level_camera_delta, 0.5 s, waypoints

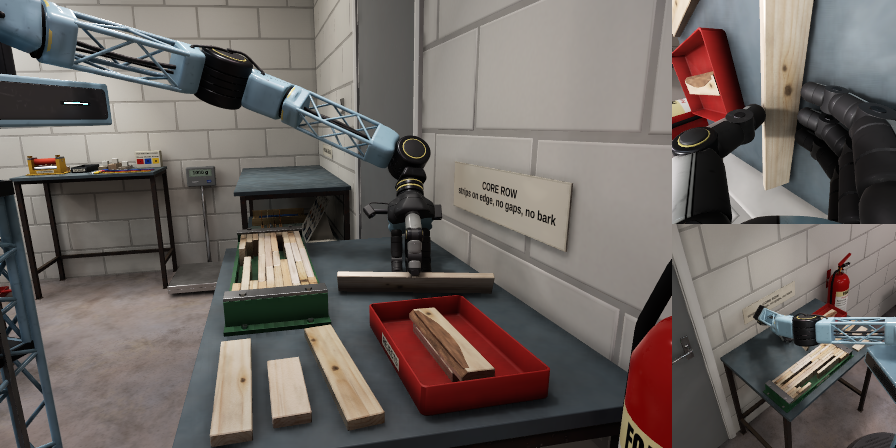R 147 296 845, -6 76 -65, 7 66 75, 36, tips 0 -33 176, 30 26 178, 0 26 178, -30 25 178. Camera 336, -1 22 97, 100 3 0

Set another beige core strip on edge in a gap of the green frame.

R502490518538500497503t500500499i500504500m500504500r500504500
